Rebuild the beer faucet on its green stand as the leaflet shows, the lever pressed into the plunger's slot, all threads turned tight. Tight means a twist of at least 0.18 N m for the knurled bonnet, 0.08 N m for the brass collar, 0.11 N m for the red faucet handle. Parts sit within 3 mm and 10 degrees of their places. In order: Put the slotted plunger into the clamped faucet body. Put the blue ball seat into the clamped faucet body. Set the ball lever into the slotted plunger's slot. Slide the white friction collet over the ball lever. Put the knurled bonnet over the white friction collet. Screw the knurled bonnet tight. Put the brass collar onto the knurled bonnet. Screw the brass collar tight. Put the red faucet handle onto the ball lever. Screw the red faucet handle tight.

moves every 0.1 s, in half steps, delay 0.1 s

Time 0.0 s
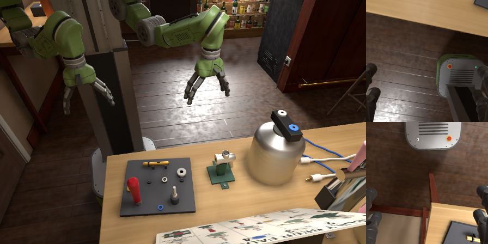C542 R420623403500600500594500534126t518426647i518574647m482574647r482426647e364588449 L523623418500600500406500466126t518574647i518426647m482426647r482574647e471584469

R499500501 L499498501
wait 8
Lt500499500i500501500m500501500r500499500
Lt500494500i500506500m500506500r500494500
Lt500488500i500512500m500512500r500488500
Lt500489500i500512500m500512500r500488500
Lt500491500i500511500m500511500r500489500
Lt500494500i500511500m500511500r500489500
Lt500495500i500511500m500511500r500489500
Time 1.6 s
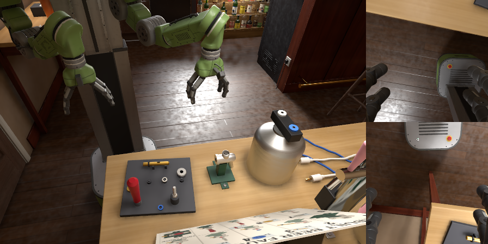C542 R420623403500600500594500534126t518426647i518574647m482574647r482426647e364588449 L523623418500600500406500466103t518560647i518441647m482441647r482559647e471584469

Lt500495500i500511500m500511500r500489500
Lt500493499i500511497m500511497r500489497
L497498503t500492500i500511493m500511493r500489493
Lt500491500i500512488m500512488r500488488
Lt500491498i500512487m500512487r500488487
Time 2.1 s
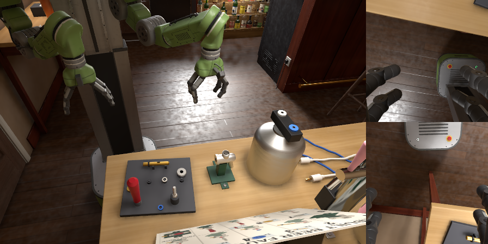C542 R420623403500600500594500534126t518426647i518574647m482574647r482426647e364588449 L523623418500600500406500466074t518549647i518460642m482460642r482540642e471584469

Lt500491493i500511490m500511490r500489490
Lt500491490i500510495m500510495r500490495
Lt500490487i500509498m500509498r500491498
Lt500489490i500505500m500505500r500495500
R499496501 L499496501t500491494i500505500m500505500r500495500
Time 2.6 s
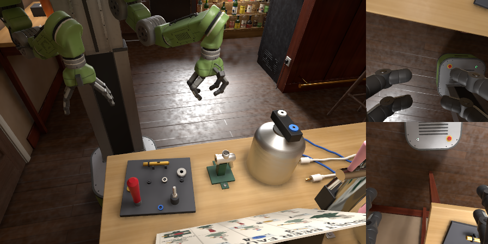C542 R420623403500600500594500534126t518426647i518574647m482574647r482426647e364588449 L523623418500600500406500466042t518533634i518476631m482476631r482524631e471584469

R499486501e500488500 L499486501t500493498e500494500
R499472501e500474500 L499472501t500493500i500502500m500502500r500498500e500480500
R499458501e500460500 L499458501t500495499i500503498m500503498r500497498e500462500
R499450501e500452500 L497450503t500500499i500500499m500500499r500500499e500452500
R497452503e500454500 L497452503t500500499i500501500m500501500r500499500e500454500
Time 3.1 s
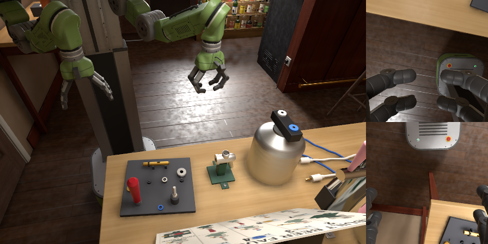C542 R420615403500600500594500534126t518426647i518574647m482574647r482426647e364582448 L523615418500600500406500466026t518522630i518480630m482480630r482520630e471579469

R497458503e499458501 L499456501t500494498i500509497m500509497r500491497e500458500
R499458501e500460500 L499456501t500489495i500516492m500516492r500484492e500458500
R499458501e500458500 L499456501t500499501i500497501m500497501r500503501e500458500
R499462501e500462500 L499460501e500460500
R499472501e497470500 L499472501i500489505m500489505r500511505e497468500
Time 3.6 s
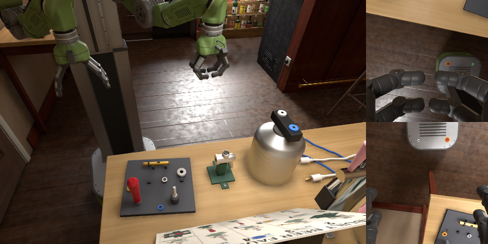C542 R420603403500600500594500534126t518426647i518574647m482574647r482426647e364570448 L523603418500600500406500466014t518517628i518487627m482487627r482513627e471567469

R497486500e497484500 Le497484500
Re500498500 L497496500
hold
hold
hold
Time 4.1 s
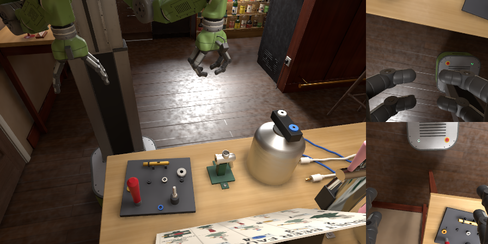C542 R420601403500600500594500534126t518426647i518574647m482574647r482426647e364566449 L522601418500600500406500466026t518521630i518479630m482479630r482521630e471563469

B501500499
B508499494
B520497484
B533495473
B541494466
B543494465
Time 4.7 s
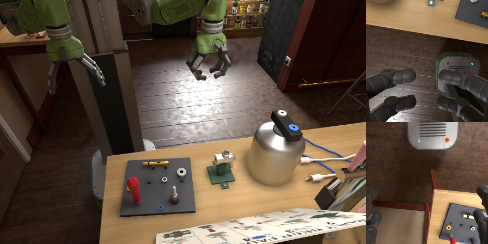C542 R418600397500600499596500529126t518426647i518574647m482574647r482426647e364566443 L521600407500600499404500471026t518521630i518479630m482479630r482521630e472563458

L499502492 B539494469
B529495476
B515498487
hold
hold
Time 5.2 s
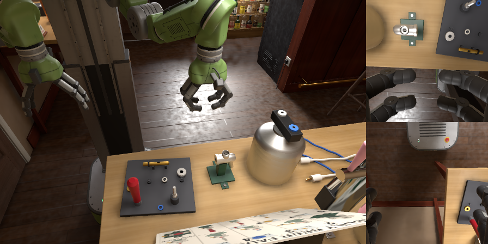C542 R412602374500600501598500520126t518426647i518574647m482574647r482426647e363566430 L516602373500600501402500480026t518521630i518479630m482479630r482521630e472563434

hold
hold
R502504486
hold
hold
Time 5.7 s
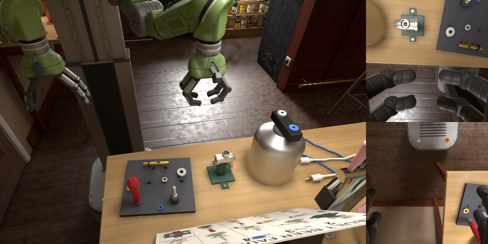C542 R413601378500600500598500520126t518426647i518574647m482574647r482426647e364566430 L516601377500600500402500480026t518521630i518479630m482479630r482521630e472563435

hold
hold
L498498506500502500500
L493506499500510500500
L483516493500520500500
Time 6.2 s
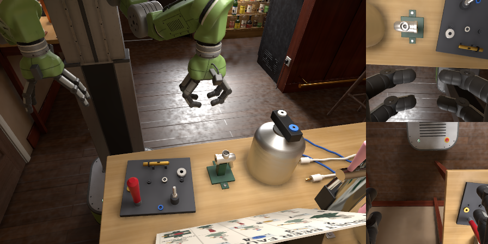C542 R412601377500600500598500520126t518426647i518574647m482574647r482426647e364566430 L516601376500600500402500481026t518521630i518479630m482479630r482521630e472563434

L468534488500538500500
L454554486500558500500
Re500498500 L437574484500578500500e478550518
L423588485499594501500
L416598487499604501500
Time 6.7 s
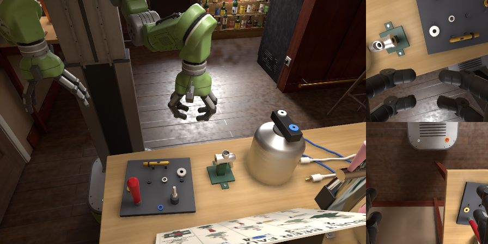C542 R413601376500600500598500520126t518426647i518574647m482574647r482426647e364566430 L506613373500600501403500526026t518521630i518479630m482479630r482521630e469572437

L414600488497608500500
L416598489499608501500
R500500500 L423592490500602500500
L436580491499578501500
L446566492499554501500
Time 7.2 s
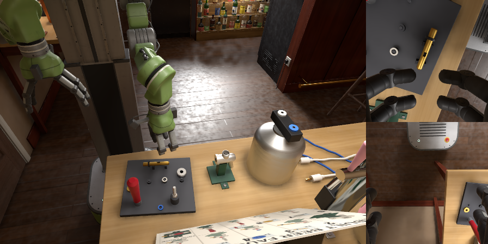C542 R412601377500600500598500520126t518426647i518574647m482574647r482426647e364566430 L483640369501600501469500595026t518521630i518479630m482479630r482521630e464586443

L463546494499528501500
L477528496
L489512498
hold
hold
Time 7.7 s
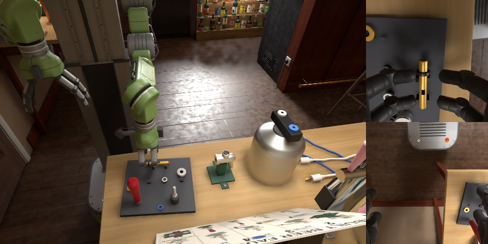C542 R412601377500600500598500520126t518426647i518574647m482574647r482426647e364566430 L474652367500600500494500600026t518521630i518479630m482479630r482521630e464590443

hold
hold
L501508499499502499500e501488499
L501520496e501492496
L501526496
L503528497
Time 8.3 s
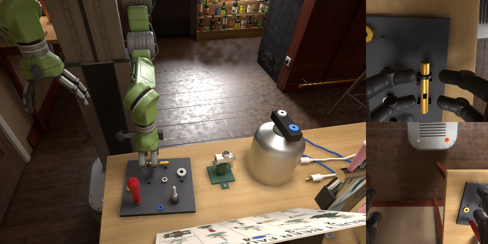C542 R412601377500600500598500520126t518426647i518574647m482574647r482426647e364566430 L474655366500600500494500600026t518521630i518479630m482479630r482521630e464588443

L501526496
L500522500
L499510501
hold
hold
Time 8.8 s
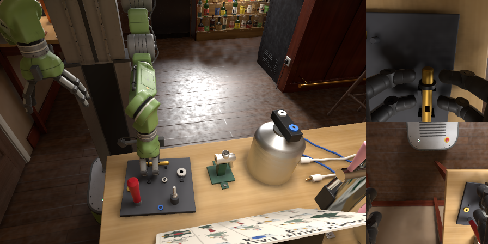C542 R412601377500600500598500520126t518426647i518574647m482574647r482426647e364566430 L474660366500600500494500600026t518521630i518479630m482479630r482521630e464590442

Lt500497500i500502500m500503500r500498500
Lt500494500i500505500m500505500r500495500
hold
Li500505500m500505500r500495500
Lt500498500i500505500m500505500r500495500
Lt500498500i500505500m500505500r500495500
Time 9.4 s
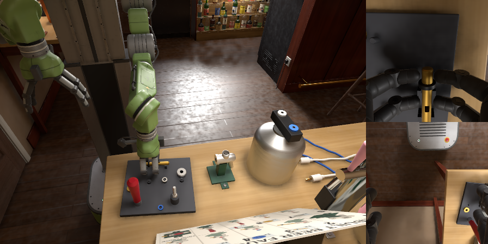C542 R412601377500600500598500520126t518426647i518574647m482574647r482426647e364566430 L474660366500600500494500600015t518515631i518485630m482485630r482515630e464590442

Lt500497500i500505500m500505500r500495500
Lt500497500i500500501m500500501r500499500
Lt500499499i500503498m500503498r500497498
Lt500496496i500509494m500509494r500491494
Lt500493494i500515490m500515490r500486491
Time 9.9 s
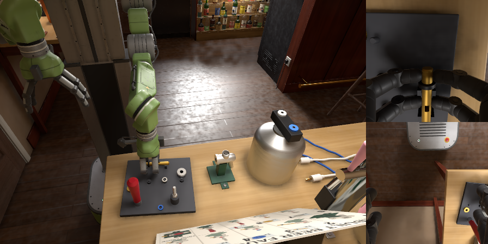C542 R412601377500600500598500520126t518426647i518574647m482574647r482426647e364566430 L474660366500600500494501600010t518513631i518487631m482487631r482513631e464590442

Lt500492494i500515491m500515491r500485491
Li500513493r500486492
L500492503t500492496m500513493
L500484503
L499474501
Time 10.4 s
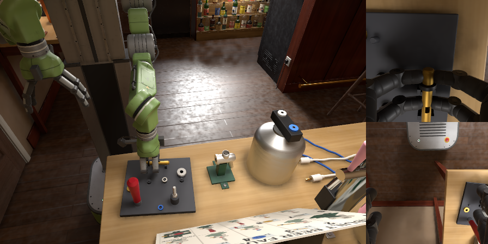C542 R412601377500600500598500520126t518426647i518574647m482574647r482426647e364566430 L475659366501600500494500600007t518512629i518489629m482489629r482511629e464590442

L497466500
L499466501
L501472501
L501484501
L499494501
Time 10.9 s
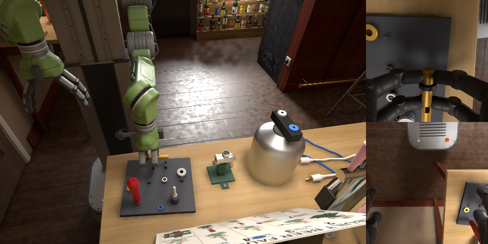C542 R412601377500600500598500520126t518426647i518574647m482574647r482426647e364566430 L475652366501600499494501600007t518512629i518489629m482489629r482511629e464588443

hold
hold
L507494498501498501500
L520486496504496501500
L540482488507494501500
L563480481508492499500
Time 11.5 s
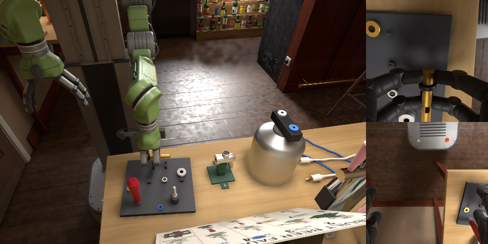C542 R412601377500600500598500520126t518426647i518574647m482574647r482426647e364566430 L476650365500600501493499600007t518512629i518489629m482489629r482511629e464587441

L583482472513488501500
L597482469516486500500
L590488470514488499500
L575496476511492499500
L550500486507496498500
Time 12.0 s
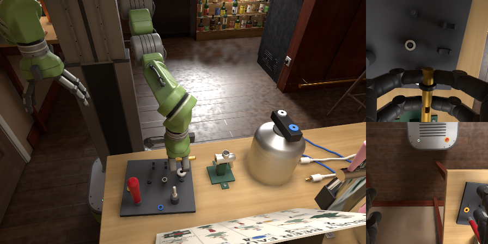C542 R413601377500600500598500520126t518426647i518574647m482574647r482426647e364566430 L498646358498599513482487598007t518512629i518489629m482489629r482511629e472583422

L529498494503498497500
L511498499
hold
hold
hold
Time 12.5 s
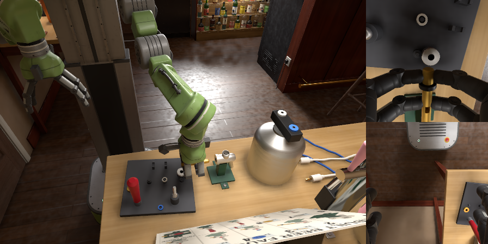C542 R413601377500600500598500520126t518426647i518574647m482574647r482426647e364566430 L506646356498599516480484597007t518512629i518489629m482489629r482511629e476581416

hold
hold
hold
L499498501
hold
hold
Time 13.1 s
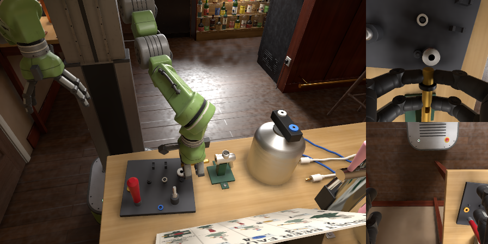C542 R413601377500600500598500520126t518426647i518574647m482574647r482426647e364566430 L506647356498599516480484597007t518512629i518489629m482489629r482511629e476581416

L507498504
L514498505500502500500
L519498506
L519498506
L516498506501500499500
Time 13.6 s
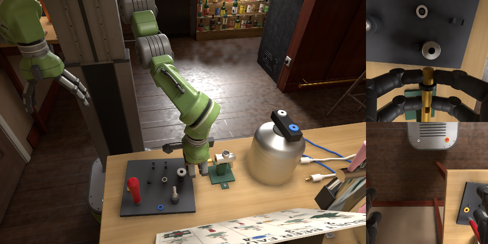C542 R413601377500600500598500520126t518426647i518574647m482574647r482426647e364566430 L510647356498599516481484597007t518512629i518489629m482489629r482511629e477581416

L513498506
L514498505
L517498505
L523498504
L526498507
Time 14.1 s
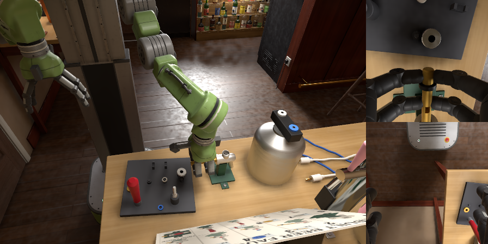C542 R412601377500600500598500520126t518426647i518574647m482574647r482426647e364566430 L515647357499599517481483597007t518512629i518489629m482489629r482512629e479580415

L523498507
L519498506
L510498504
hold
hold
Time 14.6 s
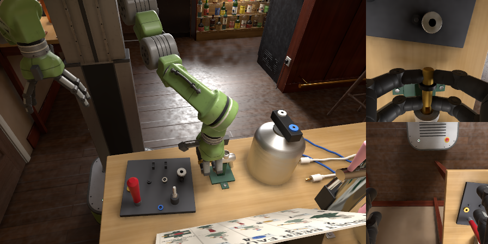C542 R413601377500600500598500520126t518426647i518574647m482574647r482426647e364566430 L520647358499599517481483597007t518512629i518489629m482489629r482511629e482580414

Lt500494496i500509495m500510495r500489494
Lt500498499i500503499m500504499r500496499
Lt500501500i500499500m500500501r500500501
L497500500t500501500m500499500r500501500
L490500499494500500500t500502499i500499499m500498499r500501499
L480500498490502499500t500502499i500498499m500498499r500502499
L469498496484502500500t500506500i500494500m500494500r500505500
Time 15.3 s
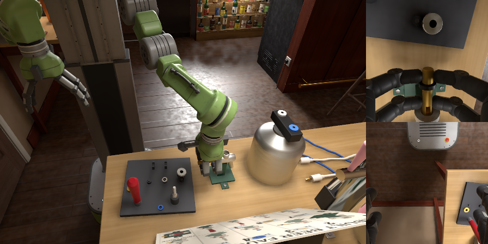C542 R413601377500600500598500520126t518426647i518574647m482574647r482426647e364566430 L519647358499599515481485597011t518514630i518487630m482487630r482514630e481580415

L461498495482502500500i500493501m500493501r500508500
L464498498483502498500t500504501i500494501m500494501
L474498499487500499500t500502501r500503501
L487500499i500498501
L497500500497500500500
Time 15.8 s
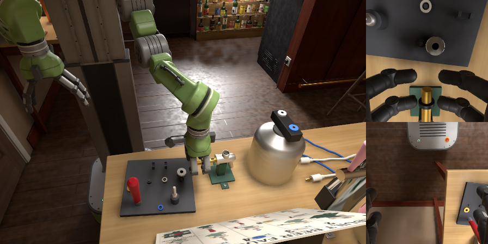C542 R412601377500600500598500520126t518426647i518574647m482574647r482426647e364566430 L511646356500600501482499598024t518521630i518480630m482480630r482521630e475584424

hold
hold
hold
hold
L497496503
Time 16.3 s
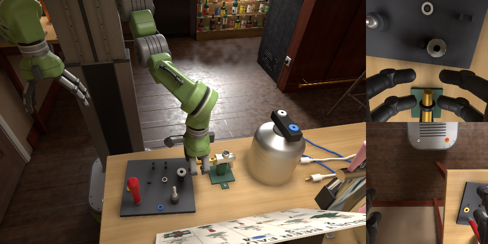C542 R413601377500600500598500520126t518426647i518574647m482574647r482426647e364566430 L510647356500600500482500598026t518521631i518479631m482480630r482521631e475584425

hold
hold
L500498503
hold
hold
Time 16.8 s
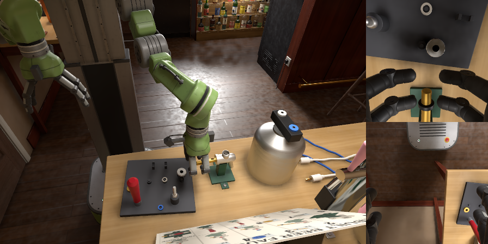C542 R413601377500600500598500520126t518426647i518574647m482574647r482426647e364566430 L510646357500600500482500598026t518521631i518479631m482480630r482521631e474584425

Lt500494500i500505500m500505500r500495500
hold
Li500505500r500495500
Lt500497500i500505500m500505500r500495500
Li500505500m500499500r500500499
L499500501t500497500m500499500r500500499
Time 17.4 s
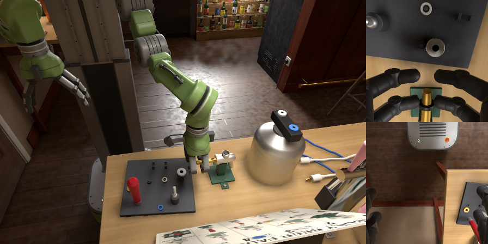C542 R413601377500600500598500520126t518426647i518574647m482574647r482426647e364566430 L510646357500600500482500598014t518515631i518485631m482484631r482516631e474584425

Lt500497500
Lt500500499i500503498m500505498r500495498
Lt500498498i500506497m500509497r500491497
Lt500499500i500500501m500501500r500496500
Lt500499500i500501500m500501500r500501500
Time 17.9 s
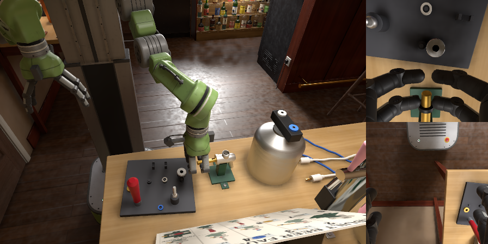C542 R413601377500600500598500520126t518426647i518574647m482574647r482426647e364566430 L510646356500600500482500598006t518512630i518490629m482486630r482513629e474584425

Lt500498499i500503498m500503498r500498498
L503498503504500501500t500496497i500507495m500508496r500494496
L509498502509500502500m500507496
L516498503513500503500t500496499i500506498m500508497r500493497
L522498506517500502500t500499501i500502501m500505499r500495499
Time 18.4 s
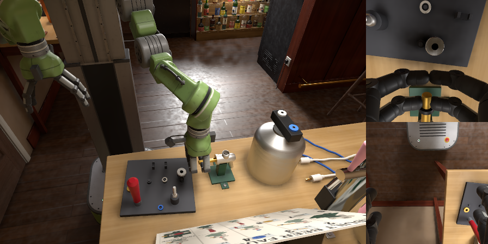C542 R412601377500600500598500520126t518426647i518574647m482574647r482426647e364566430 L511646357499600503482497598000t518509628i518495626m482488629r482512628e476583423

L524496506519500503500t500503503i500493504m500501502r500499502
L527498508519500503500r500499502
L525500508514500502500r500499502
L520502507m500502501r500498501
L514502505
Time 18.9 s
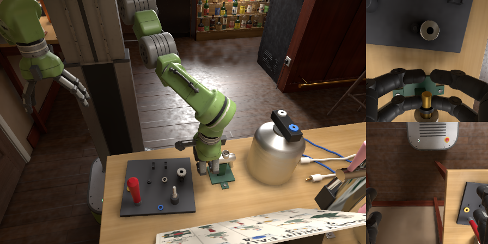C542 R412601377500600500598500520126t518426647i518574647m482574647r482426647e364566430 L518646358497598519483481597005t518511631i518490630m482487631r482513631e482579413

L506500505r500497500
Lm500503499
hold
Lm500504498r500497499
Lt500505500i500494500m500498498r500503498
